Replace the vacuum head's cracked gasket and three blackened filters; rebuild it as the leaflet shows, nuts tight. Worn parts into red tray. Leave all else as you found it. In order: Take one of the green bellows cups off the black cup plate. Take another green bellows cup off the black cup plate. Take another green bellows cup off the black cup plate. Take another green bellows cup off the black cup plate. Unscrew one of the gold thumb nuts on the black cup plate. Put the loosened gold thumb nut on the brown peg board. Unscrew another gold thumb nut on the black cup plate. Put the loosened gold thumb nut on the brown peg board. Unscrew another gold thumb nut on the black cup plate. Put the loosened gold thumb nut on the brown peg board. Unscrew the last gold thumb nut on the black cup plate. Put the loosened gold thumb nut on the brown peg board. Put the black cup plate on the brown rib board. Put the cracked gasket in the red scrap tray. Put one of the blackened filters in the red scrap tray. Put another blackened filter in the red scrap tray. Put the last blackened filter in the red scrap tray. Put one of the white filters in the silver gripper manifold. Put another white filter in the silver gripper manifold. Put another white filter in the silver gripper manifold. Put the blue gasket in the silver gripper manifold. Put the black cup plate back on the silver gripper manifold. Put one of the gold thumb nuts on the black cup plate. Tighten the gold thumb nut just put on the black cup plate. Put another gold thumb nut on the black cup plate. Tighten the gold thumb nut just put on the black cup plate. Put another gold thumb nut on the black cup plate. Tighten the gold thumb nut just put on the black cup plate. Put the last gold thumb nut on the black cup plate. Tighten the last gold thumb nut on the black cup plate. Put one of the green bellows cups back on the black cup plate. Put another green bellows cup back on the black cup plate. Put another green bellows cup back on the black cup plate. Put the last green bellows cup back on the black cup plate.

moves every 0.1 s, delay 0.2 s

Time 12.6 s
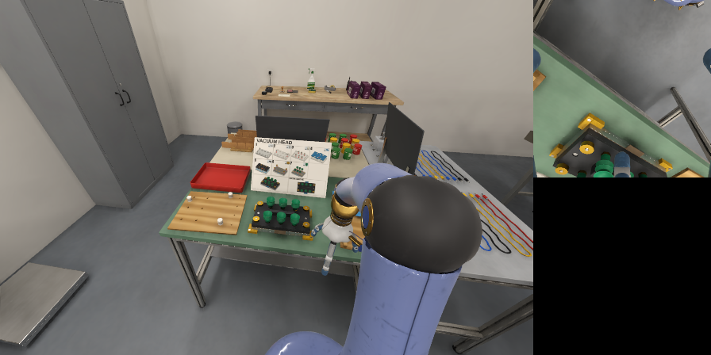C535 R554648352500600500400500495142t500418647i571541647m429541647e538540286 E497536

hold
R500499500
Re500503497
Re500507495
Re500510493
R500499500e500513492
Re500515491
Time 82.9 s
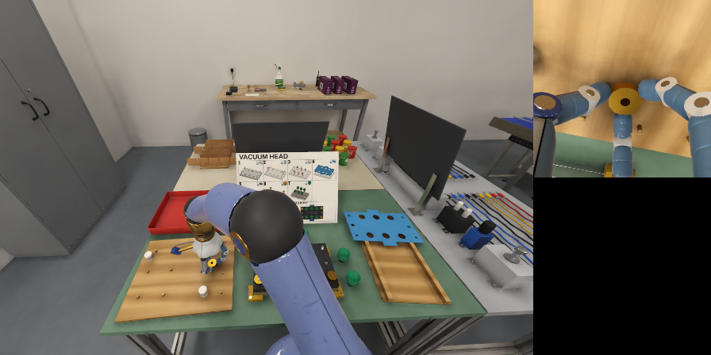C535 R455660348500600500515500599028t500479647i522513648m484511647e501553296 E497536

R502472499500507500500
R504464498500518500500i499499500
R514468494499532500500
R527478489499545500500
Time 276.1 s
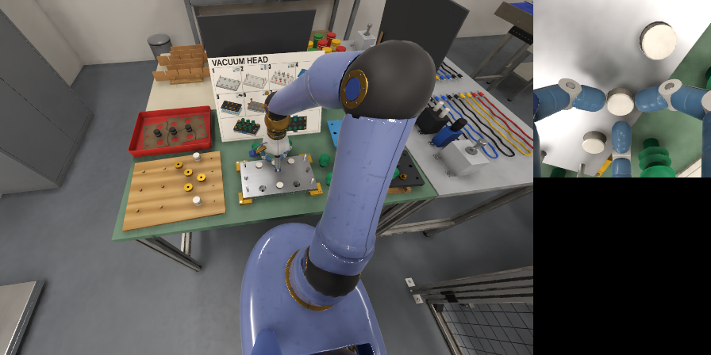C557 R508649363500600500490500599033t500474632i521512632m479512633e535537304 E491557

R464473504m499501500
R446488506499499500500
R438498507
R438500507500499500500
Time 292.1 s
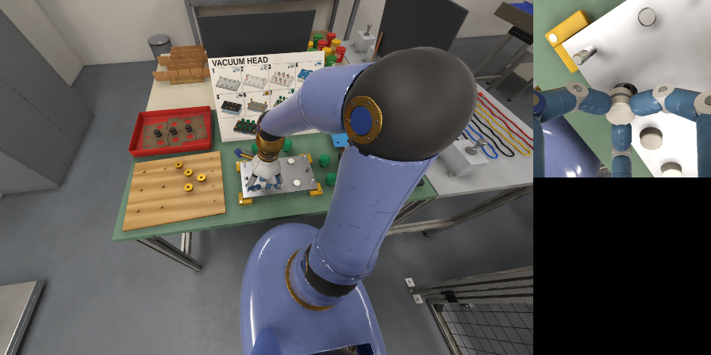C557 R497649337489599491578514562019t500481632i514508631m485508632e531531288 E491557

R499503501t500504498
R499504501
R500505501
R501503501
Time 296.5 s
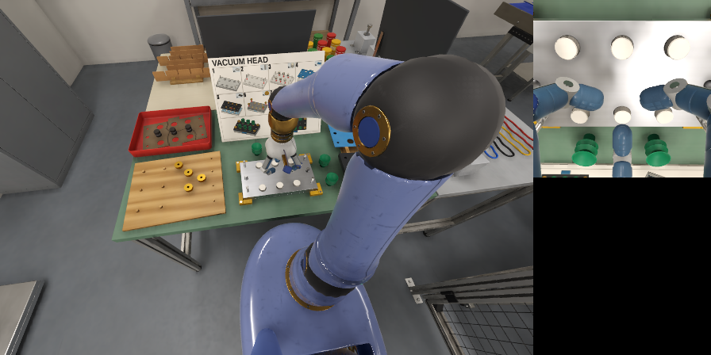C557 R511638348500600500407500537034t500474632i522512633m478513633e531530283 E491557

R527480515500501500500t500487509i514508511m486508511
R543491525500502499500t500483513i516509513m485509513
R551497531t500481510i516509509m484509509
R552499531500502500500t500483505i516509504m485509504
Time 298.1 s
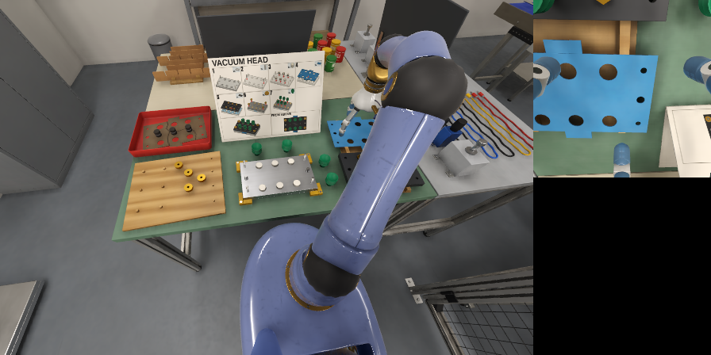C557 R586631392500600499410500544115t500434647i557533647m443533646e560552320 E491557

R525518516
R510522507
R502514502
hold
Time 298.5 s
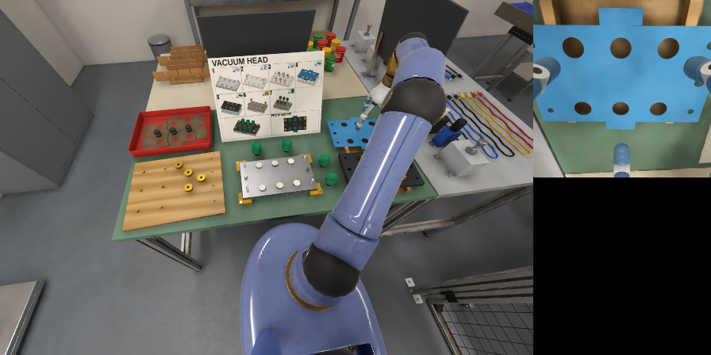C557 R600637400500600499411500545115t500434647i557533647m443533646e566563327 E491557

R500500500500501500500
R499500500
hold
hold
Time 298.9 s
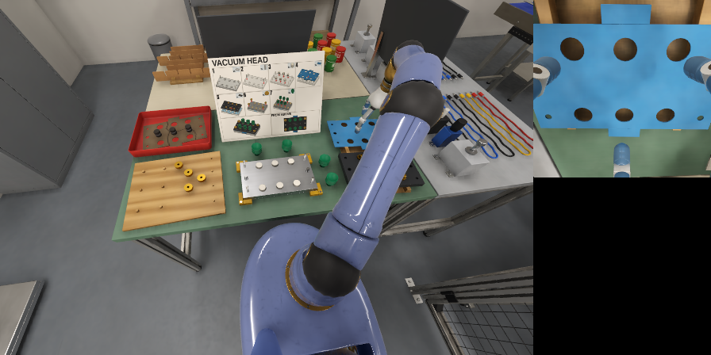C557 R601639400500600500411500546115t500434647i557533647m443533646e567563328 E491557

hold
Rt500499500i503502500m505498500
hold
Rt500499500
Rt500499500m502499500
Rm501499500
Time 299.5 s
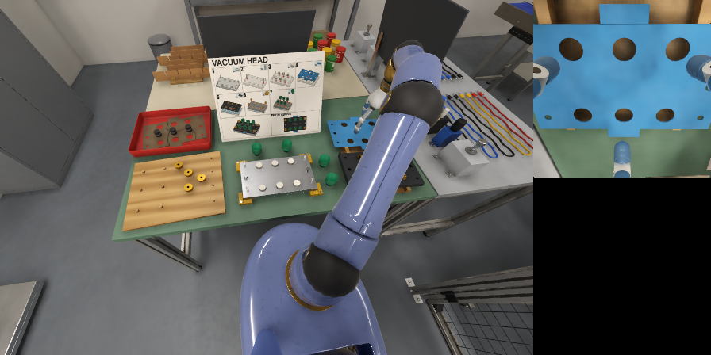C557 R600639401500600500411500546115t500433647i560534647m448530646e567563328 E491557

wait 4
R500510501
R499521501
R499528502
R499529501
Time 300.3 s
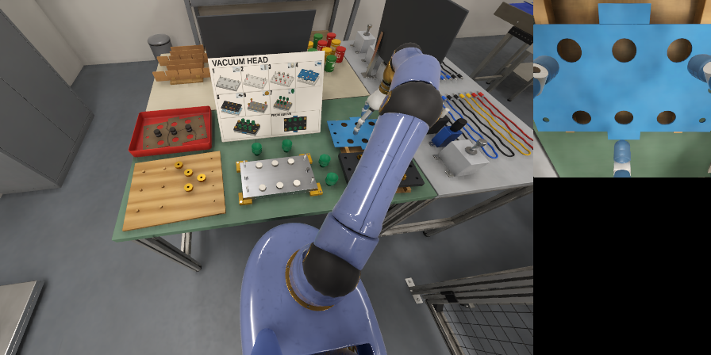C557 R600644401500600500411500546115t500433647i560534647m448530646e567564328 E491557

R499524501
R499517500
R500508500
R500502500
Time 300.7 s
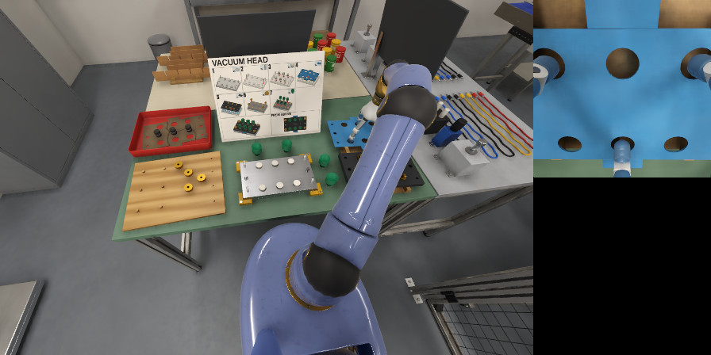C557 R600654401500600500411500546115t500433647i560534647m448530646e568567330 E491557

hold
hold
Rt500507501i496498500m507496500
Rt500508501i493496501
Rt500508501i493496501m507496500
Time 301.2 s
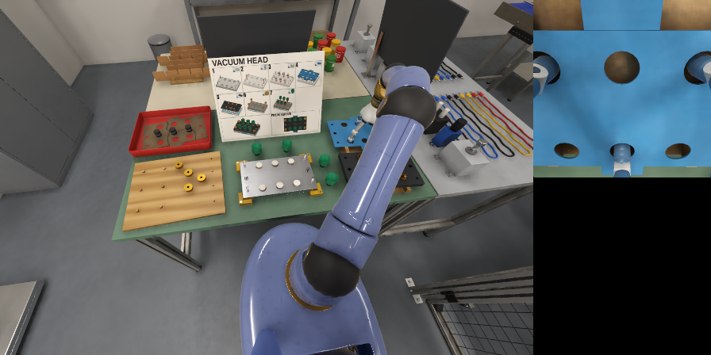C557 R600655401500600500411500546113t500434647i559534647m449530646e568567330 E491557

Rt500505500i493496501m507496500
Rt500505500i494497500m507496500
Rt500506500i493496501
Rt500507501m506496500
Rt500509501i493496501
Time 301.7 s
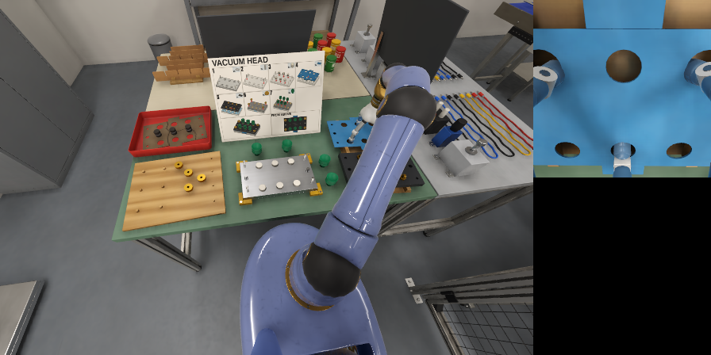C557 R600655401500600500411500546098t500441648i552531648m456526647e568567330 E491557

Rt500510500
hold
Ri494495500
hold
R500497500
R500486500
R500471500
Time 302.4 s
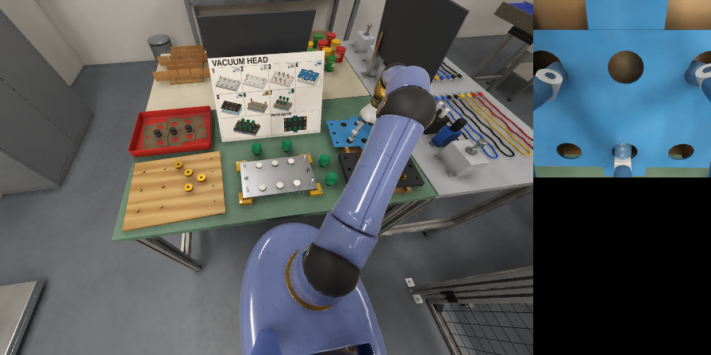C557 R600655401500600500411500546097t500443648i552532647m456526647e568567330 E491557

R500454498
R498447494
R486460481
R472480468500499500500
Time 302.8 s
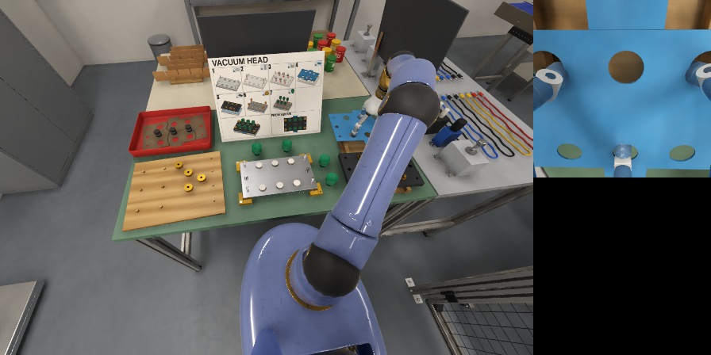C557 R600640401500600500411500546096t500444648i552532647m456526647e566562327 E491557

R457492464500498500500
R448497467
R443499470499498501500
R443500470499498501500
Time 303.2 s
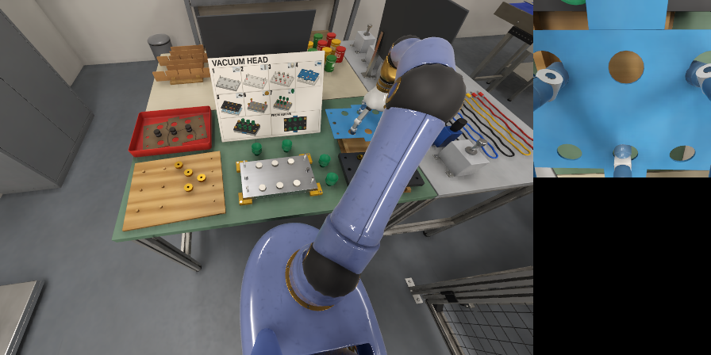C557 R586632388501600501410500544096t500444648i552532647m456526647e556545313 E491557

R444500470499498501500
R443500469
R443500469499498500500
R444500470
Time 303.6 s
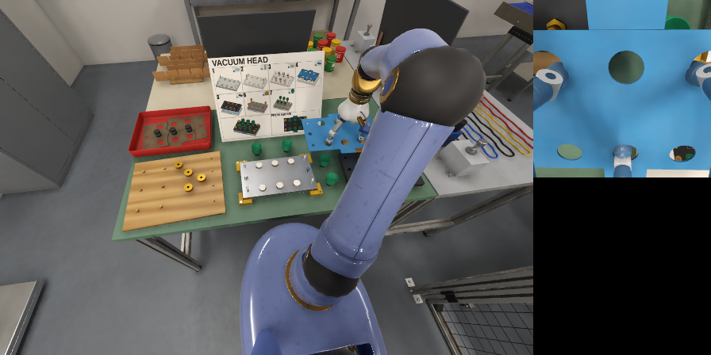C557 R562632375501600501409500542096t500444648i552532647m456526647e544536299 E491557

R443500470499498501500
R443499470499498501500
R443499470499498501500
R444501470499498501500
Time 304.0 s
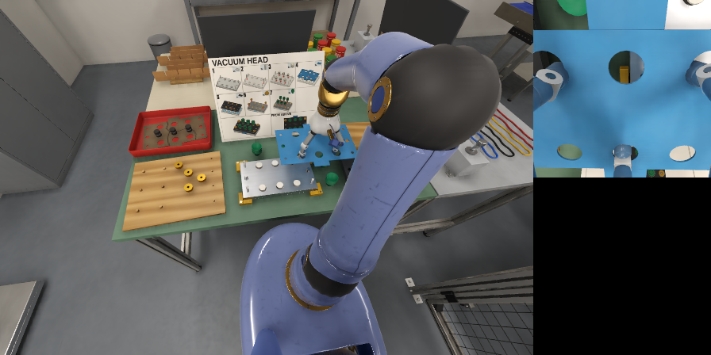C557 R537632362501600501408501540096t500444648i552532647m456526647e536531287 E491557

R450508473
R458516478500499501500
R475521488
R490522496
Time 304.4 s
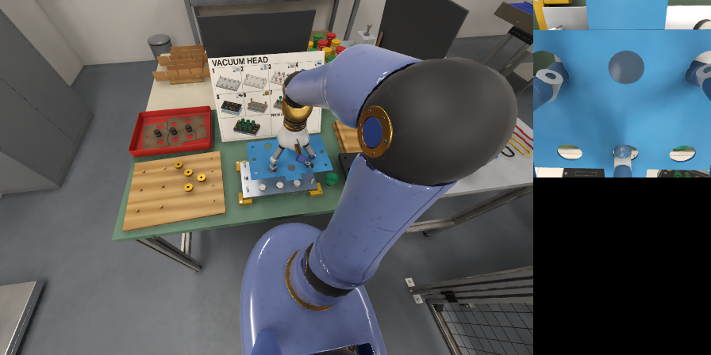C557 R515634350501600501407501538096t500444648i552532647m457526647e531530281 E491557

R499514500
R500505500
hold
hold
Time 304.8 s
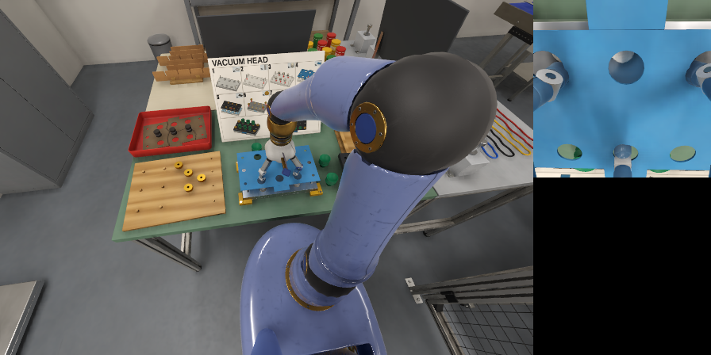C557 R511641347501600500407501537096t500444648i552532647m457526647e531531285 E491557

R501504501499500500500
R502508502
R501509502499500499500
R501509500
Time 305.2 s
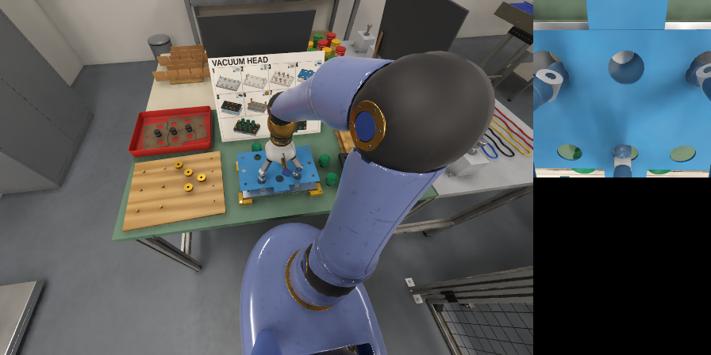C557 R511643348501600499407501537096t500444648i552532647m457526647e532531287 E491557

R500509500499500499500
R500509500499501499500
R500505501
R500501500
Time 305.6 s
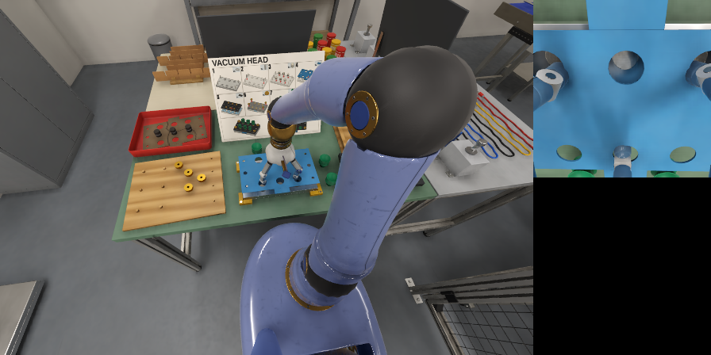C557 R511647348502600498407503538096t500444648i552532647m457526647e531532291 E491557

hold
hold
Rt500490499i505503500m493504500
Ri507504499
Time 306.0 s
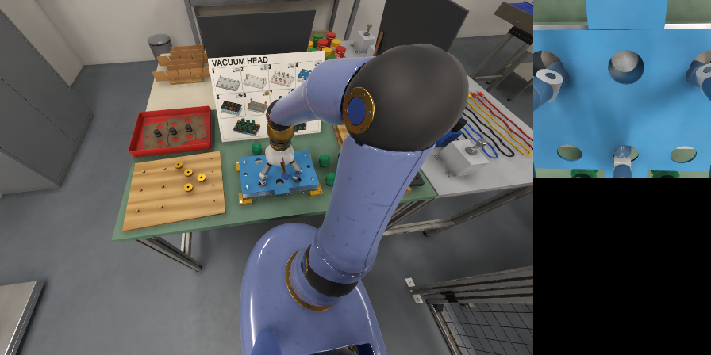C557 R511648348502600498408503538096t500444648i552532647m457525647e531532291 E491557

Rt500490499
Rt500492498i505503499m493504499
Rt500495500i503501500m496502500
Rt500497500i501499500m498501500
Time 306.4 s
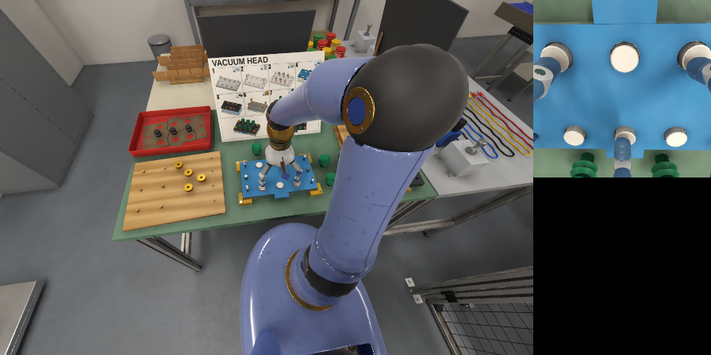C557 R511648348502600498408503538113t500433647i559535647m450529647e532532291 E491557

Rt500500501
Rt500502500m501499500
Rt500503500
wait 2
R500489500500503500500
R500479500501509500500
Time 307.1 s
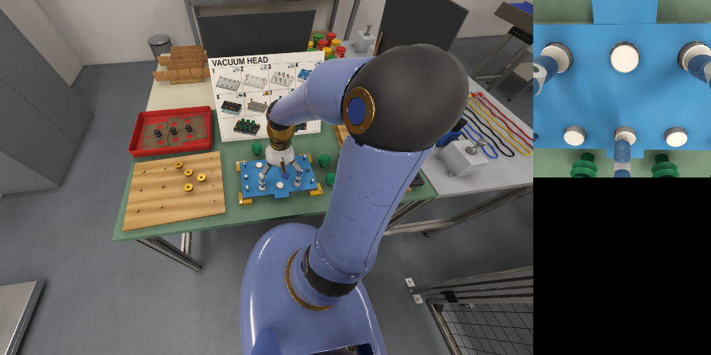C557 R511648348502600498408503538115t500433647i560535647m448530647e532532291 E491557

R500479499505522501500
R500484499508536503500
R500486499509542504500
R500487499508543506500
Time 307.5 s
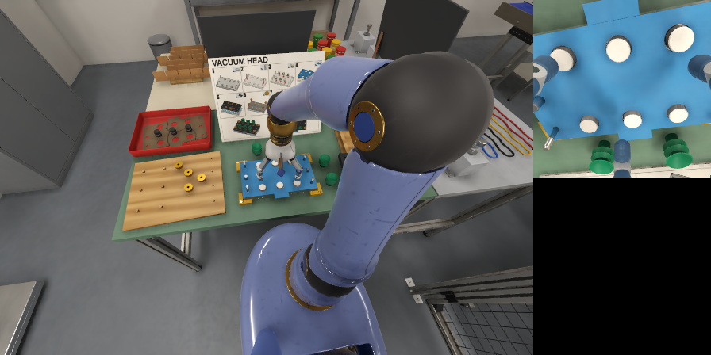C557 R511640348501600504425498566115t500433647i560535647m448530647e531530282 E491557

R499487499508542507500
R498487498508540508500
R498492499505525505500
hold
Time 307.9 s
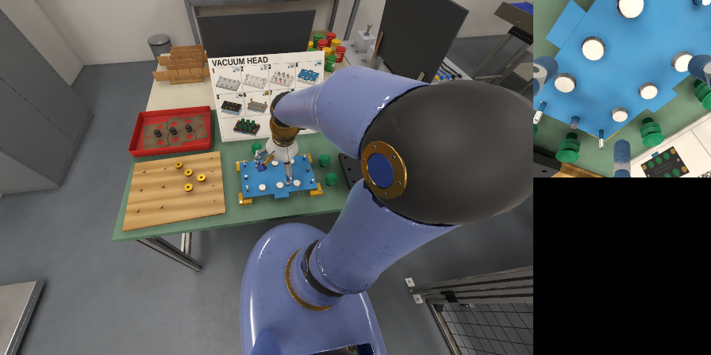C557 R511634348498599517479483596115t500433647i560535647m448530647e530529270 E491557

hold
hold
R511491500500500500500
R524483501500501500500
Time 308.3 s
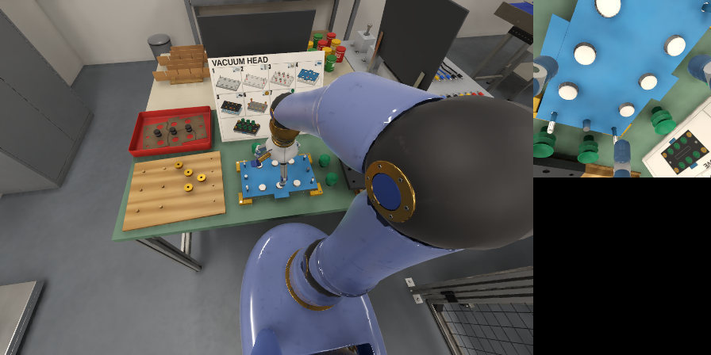C557 R511634348498598518486482597115t500433647i560535647m448530647e530529269 E491557

R542487502
R556496503500501500500
R563500503500502500500
R564500503500502499500
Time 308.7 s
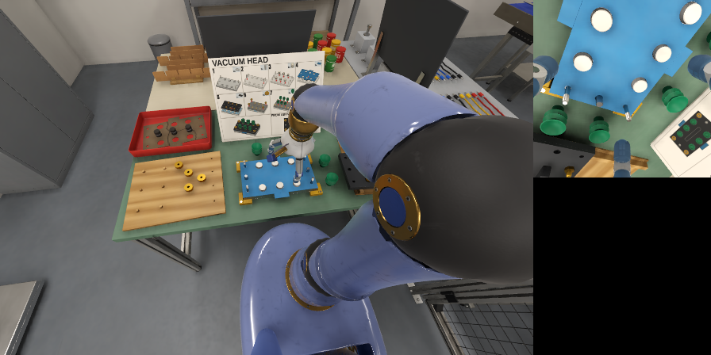C557 R527629349497598519487481597115t500433647i560535647m448530647e531529265 E491557

R564500504500502499500
R565501504499502499500
R565500504500502499500
R565500503500502499500
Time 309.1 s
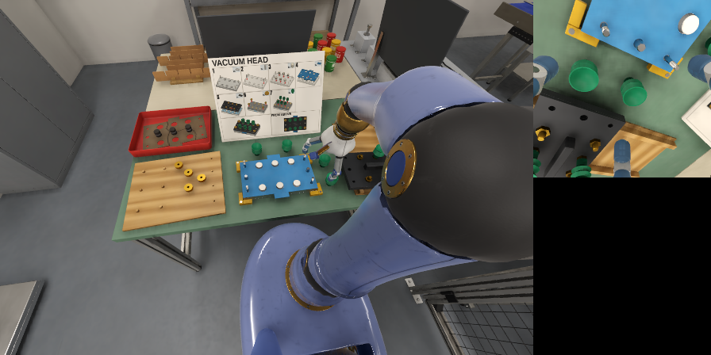C557 R555629350497598518490481598115t500433647i560535647m448530647e534529270 E491557

R564500503500503498500
R564500504
R561501503500502499500
R556502503500502499500e524508524
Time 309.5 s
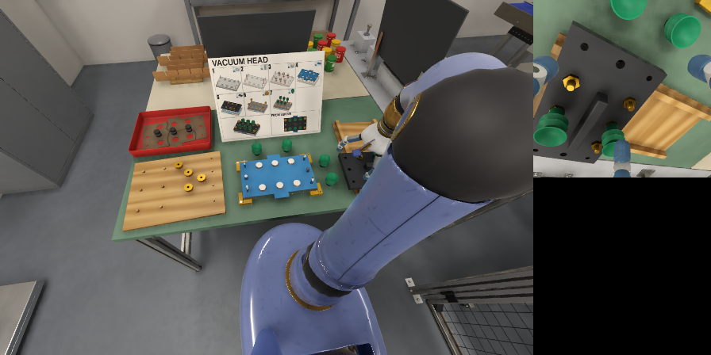C557 R583629352498598519493481598115t500433647i560535647m448530647e541530281 E491557

R544504503
R530506502500501499500
R514504501
R504502500
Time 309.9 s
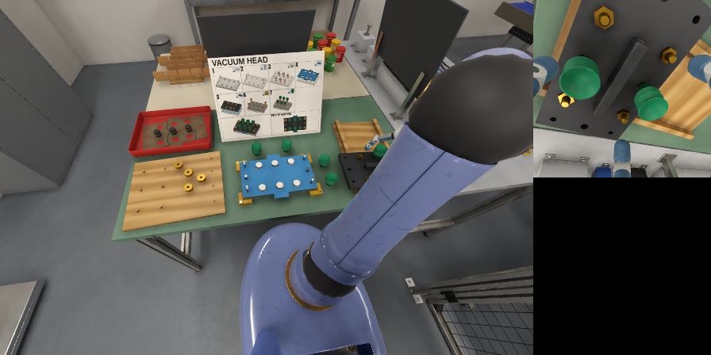C557 R602630353498598518495482598115t500433647i560535647m448530647e550533290 E491557

hold
R500500500
Rt500493500i497498500m495503500
Rt500491500
Rt500491500
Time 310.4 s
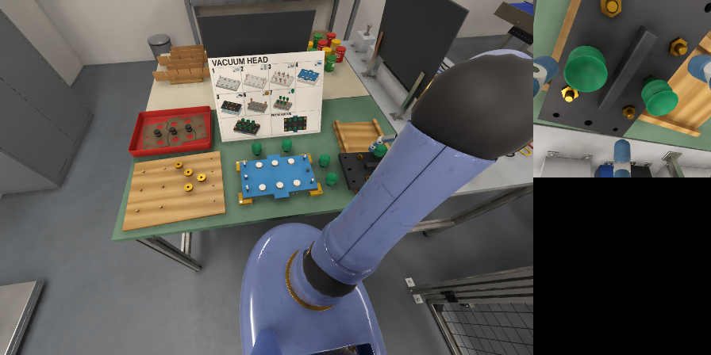C557 R603631353499598518495482598115t500432647i560535647m448530647e550534290 E491557

Rt500495500
hold
hold
hold
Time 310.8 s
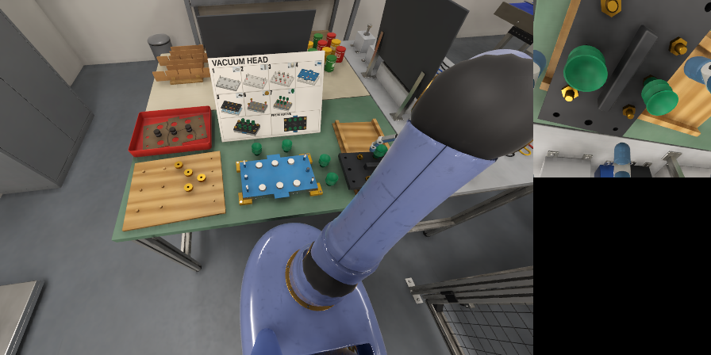C557 R603631353499598518495481598123t500422647i557533647m444533647e550534290 E491557

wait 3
R500510500
R500522501
R500529501
R499531500
